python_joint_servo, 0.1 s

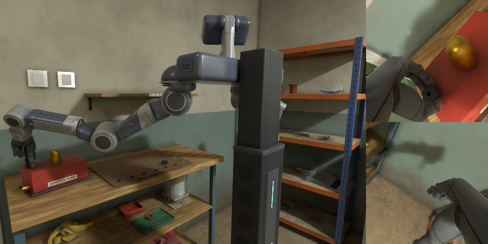R joints 95 50 -17 69 52 -104 -64, 232 -661 114, 0 0 -100, 100 0 0, 96, tips 15 -12 123, 21 106 124, 4 106 125, -13 107 122, -28 104 102. L joints 43 67 19 37 14 -84 -60, 556 600 114, 0 0 -100, -99 13 0, 25, tips 23 -26 124, 24 -67 126, 5 -65 125, -10 -43 56, -22 -42 51. Torso joints 575. Base. Camera -487 698 398, 74 -66 -13, -67 -74 0
right.servo_j([1.663, 0.872, -0.300, 1.206, 0.906, -1.819, -1.111])
right.gripper.move(0.096)
right.move_thumb(0.015, -0.012, 0.123)
right.move_index(0.021, 0.106, 0.124)
right.move_middle(0.004, 0.106, 0.125)
right.move_ring(-0.013, 0.107, 0.122)
right.move_little(-0.028, 0.104, 0.102)
left.servo_j([0.750, 1.168, 0.339, 0.647, 0.247, -1.462, -1.053])
left.gripper.move(0.025)
left.move_thumb(0.023, -0.026, 0.124)
left.move_index(0.024, -0.067, 0.126)
left.move_middle(0.005, -0.065, 0.125)
left.move_ring(-0.010, -0.043, 0.056)
left.move_little(-0.022, -0.042, 0.051)
torso.move(0.575)
base.move(0.000, 0.000, 0.000)

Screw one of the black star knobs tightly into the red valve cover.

left.servo_j([0.742, 1.151, 0.341, 0.682, 0.237, -1.459, -1.012])
left.gripper.move(0.030)
left.move_thumb(0.022, -0.023, 0.124)
left.move_index(0.023, -0.070, 0.126)
left.move_middle(0.005, -0.069, 0.125)
left.move_little(-0.021, -0.041, 0.052)
